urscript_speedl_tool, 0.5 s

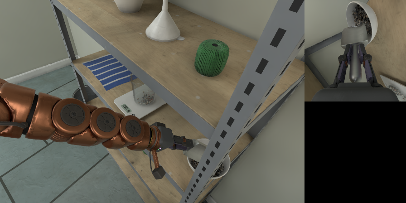R 124 519 305, 81 56 19, -58 81 12, 18. Camera 665, 3 73 69, 100 -4 0

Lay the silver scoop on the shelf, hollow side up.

speedl(in_tool([0.004, 0.000, 0.000, 0.01, -0.01, 0.04]), a=5)
rq_move(255)
